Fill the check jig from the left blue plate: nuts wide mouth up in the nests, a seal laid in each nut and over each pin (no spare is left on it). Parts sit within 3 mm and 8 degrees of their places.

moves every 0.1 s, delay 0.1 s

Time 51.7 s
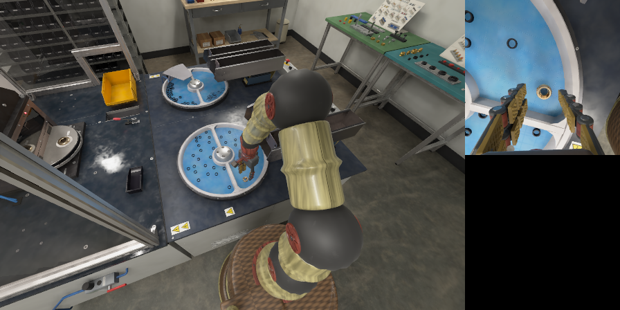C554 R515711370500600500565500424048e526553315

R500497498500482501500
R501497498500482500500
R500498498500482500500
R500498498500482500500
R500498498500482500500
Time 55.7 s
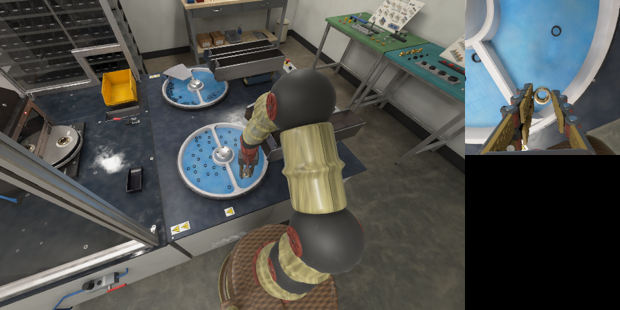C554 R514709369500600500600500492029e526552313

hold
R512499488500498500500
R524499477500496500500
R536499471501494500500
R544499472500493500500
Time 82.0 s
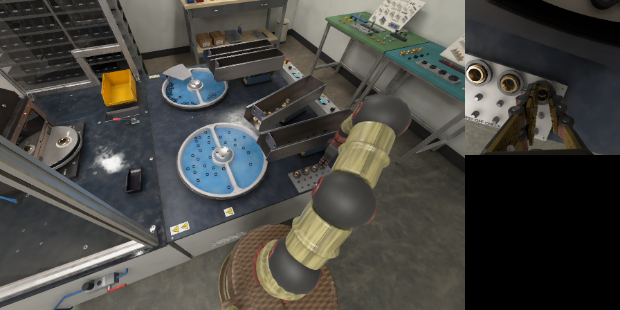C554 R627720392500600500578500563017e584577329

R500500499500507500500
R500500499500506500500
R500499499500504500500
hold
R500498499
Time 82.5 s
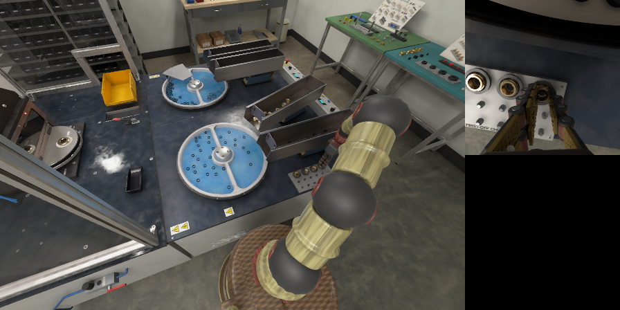C554 R627720392499600500585501553017e585578330

hold
hold
R499498499500500499510
R499498499500500499505
hold
hold
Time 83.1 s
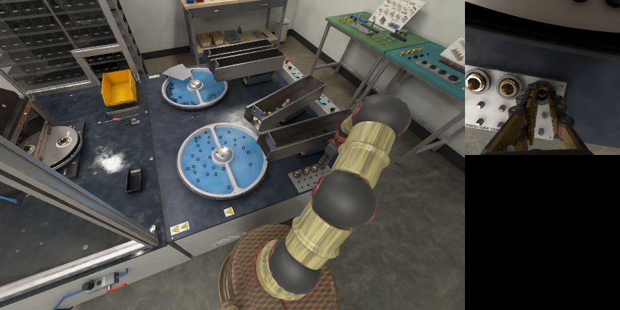C554 R627720392500600499585500553017e584577330

hold
hold
R500497498
R500495499
R500494499
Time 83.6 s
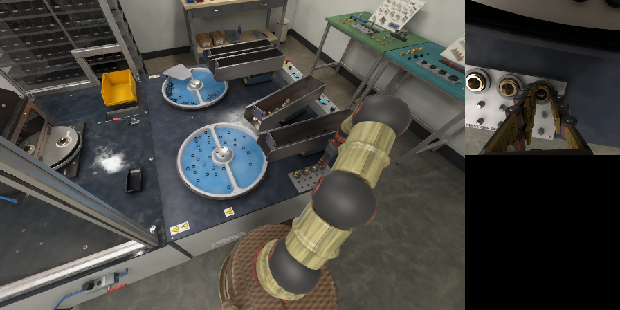C554 R627720391500600499585500553022e584577329

R499495499
hold
hold
hold
R494487496501500500505
R485477491
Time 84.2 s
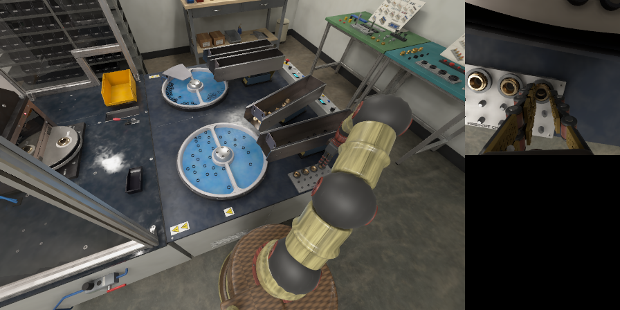C554 R627719392500600499585500553022e584577329

R470479483500501500500
R456490476
R450496474
R450497474500501500500
R451498474
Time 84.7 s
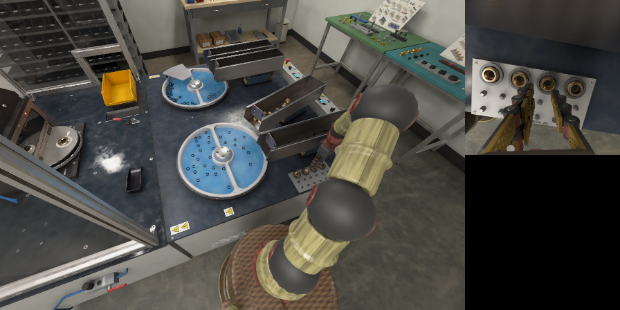C554 R610712383501600500585499552027e573565322

R452497473500501501500
R451497473
R451497474499501501500
R451497474499502501500
R450497474
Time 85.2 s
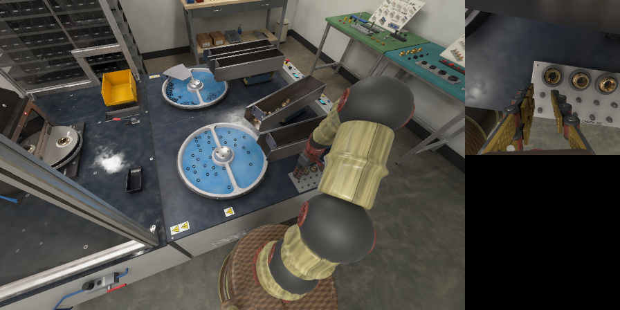C554 R583711369501600500586499551027e559556314

R450496473
R451496473500501501500
R451497473
R451497475500501501500
R450497476
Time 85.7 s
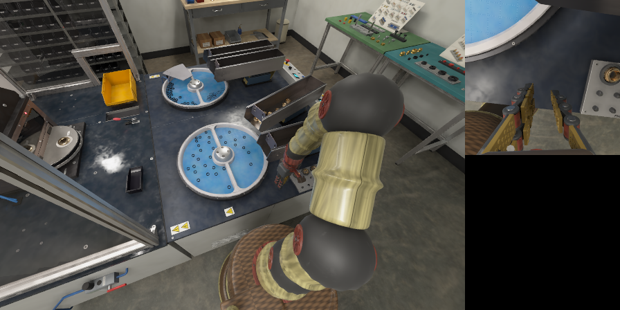C554 R556710356501600500587499549027e545549305

R449498479499501502500
R447498484499502502500
R446498491
R446498499500501501500
R446498508
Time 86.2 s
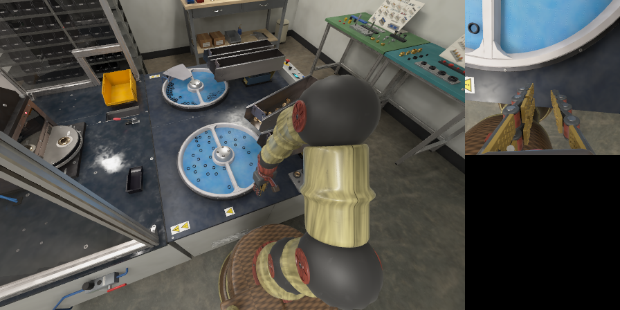C554 R528710346501600500589499546027e532547300

R448499516500501502500
R450500523
R453500529499501502500
R455500533
R457500536500502502500
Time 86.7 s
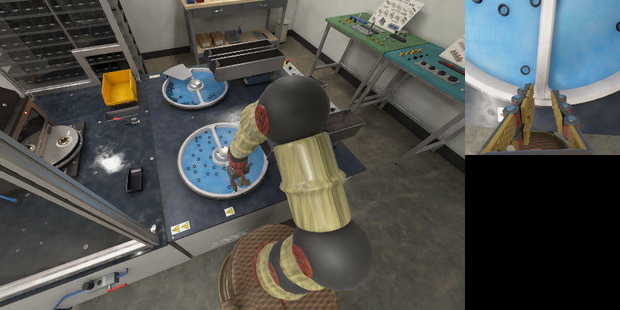C554 R501710356502600500589499545027e519550306

R458501537
R459500537501501501500
R461502534501501501500
R472509525
R486516514
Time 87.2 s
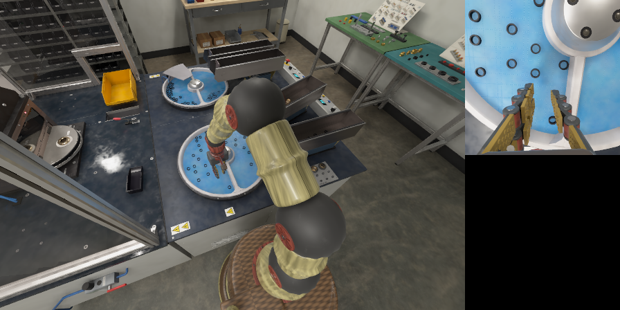C554 R478711374501600499590499543027e507559317

R496511505
hold
R501498499
hold
hold
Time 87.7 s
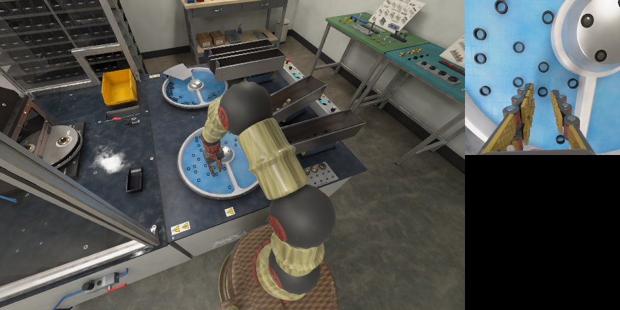C554 R474716378500600500590500543027e504563321

hold
R502499500
R503499501
hold
hold
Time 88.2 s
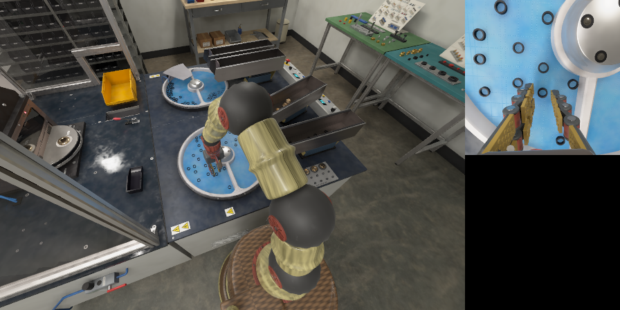C554 R474716378500600500590500543027e504563322

hold
R501504498
R502510497
R502511497
R501508499
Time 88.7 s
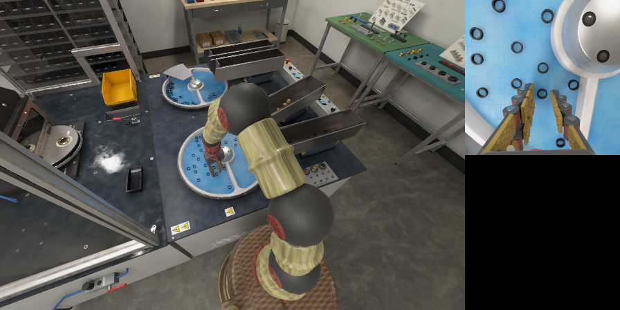C554 R474719378500600500590500543027e504565323

R501503499
R501500499
hold
hold
hold
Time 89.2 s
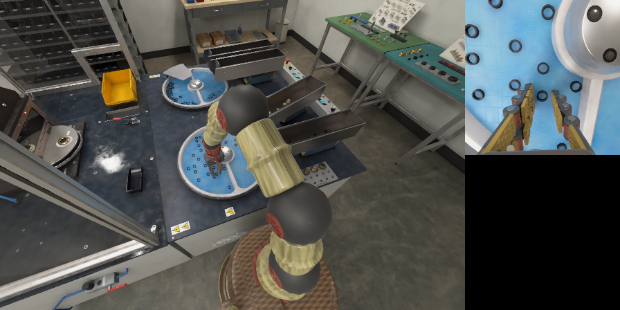C554 R474721378500600500590500543026e503566324

R501499499500500500490
R501499499500500500490
R501499500500500500486
hold
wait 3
R502498499
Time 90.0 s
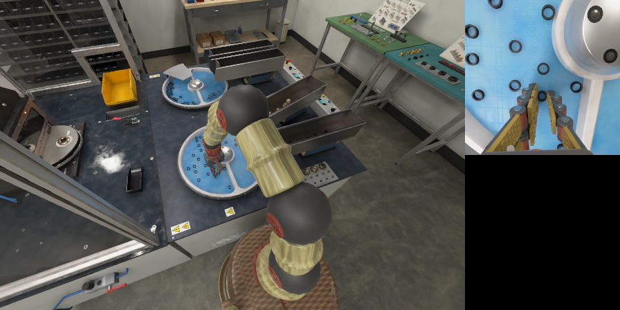C554 R474721378500600500590500543013e503566324

R502496499
R502485499500500500497
R503474498500500500509
R508473495
R512480492
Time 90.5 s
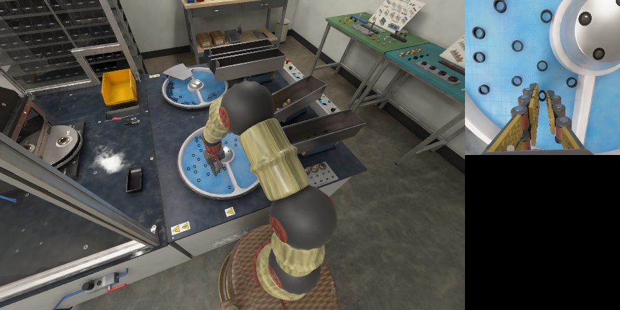C554 R475714377500600500590500543011e505562321

R509489495
hold
R501499500
hold
hold
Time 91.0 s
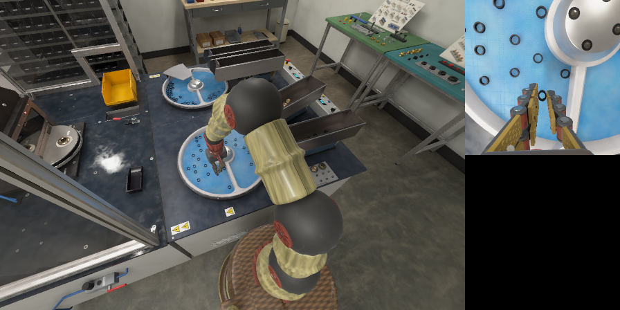C554 R477711376500600500590500543013e507559318

hold
hold
hold
R502498499
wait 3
R514498493500499500500
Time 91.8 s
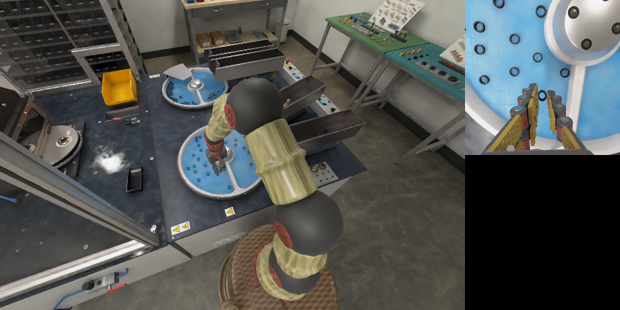C554 R478710376500600500590500543013e508558318

R528498486500498500500
R540497480500498500500
R546496478500497500500
R548497477500496500500
R549498477500497500500
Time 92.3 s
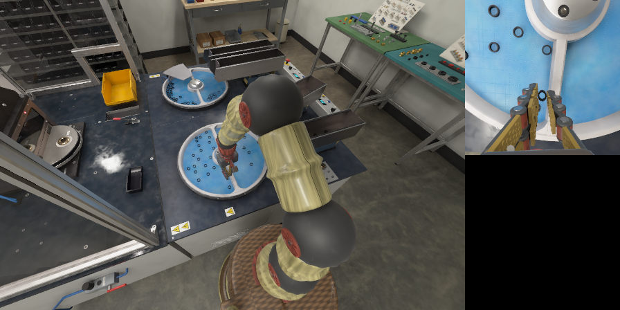C554 R493710368500600500589500546013e516554313

R549498480500497500500
R550498483499496499500
R552499486499496499500
R553499490500497499500
R553500493500497499500
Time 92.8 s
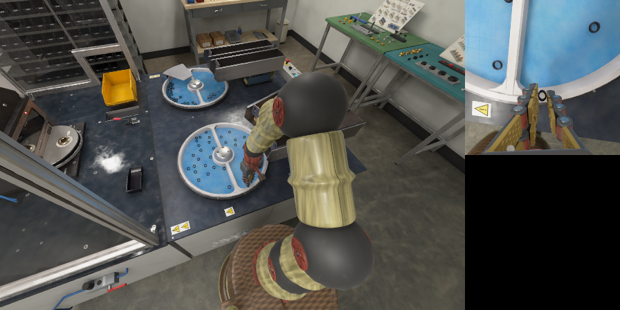C554 R520710358499600500586501552013e529549307

R553500497500497499500
R553501501500496498500
R553501505500496498500
R553502508500496498500
R552502511500496499500
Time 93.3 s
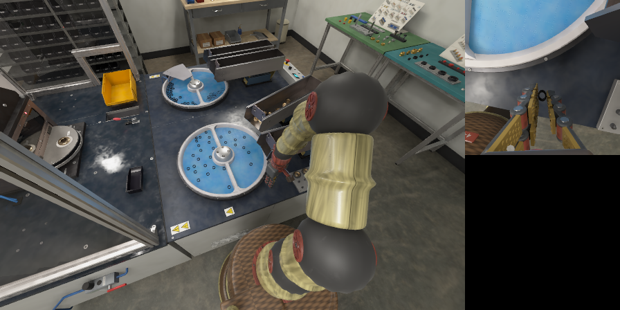C554 R548710358499600500582501557013e542550307

R551502514500496499500
R551502516500497498500
R551502516500497498500
R551502516500497498500
R551502515500496499500
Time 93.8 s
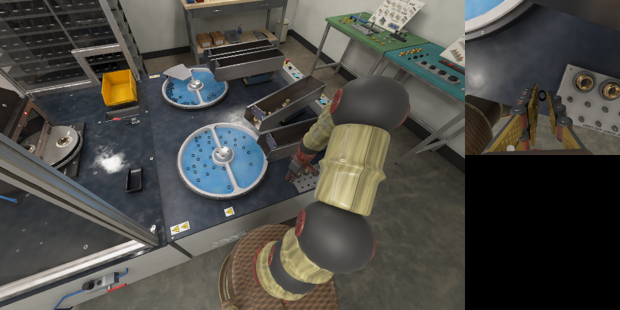C554 R576713365499600500578501563013e556555313

R551502515500496499500
R551502515500497498500
R550502516501497498500
R548502516501497499500
R543504513500497499500
